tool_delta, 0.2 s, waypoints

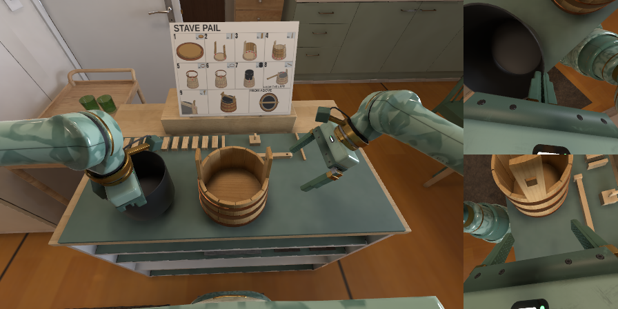R 176 407 284, -56 83 -2, -3 0 100, 110. L -213 413 197, -1 100 2, 53 3 -85, 2. Base. Camera 566, 0 78 62, 100 0 0

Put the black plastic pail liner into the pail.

R500500500500500500501 L502498463500500510498
